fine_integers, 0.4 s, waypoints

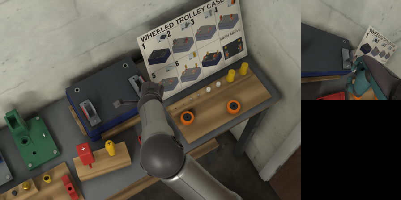R 562 179 910, -1 0 -100, 98 -19 -1, 9, tips 17 30 107, 18 64 108, 6 43 74, -10 41 66, -21 39 59. Base. Camera -82 262 2330, 42 -6 -91, -17 -99 -1
56227,17930,90977,-24157,-19971,185,909,1738,2959,10663,1777,6389,10774,631,4347,7384,-985,4055,6604,-2097,3936,5930,0,0,0

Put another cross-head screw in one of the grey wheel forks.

58126,7422,88018,-17757,-25882,81,923,1743,3020,10649,1774,6391,10768,628,4350,7397,-990,4057,6553,-2144,3944,5875,-4,5,1
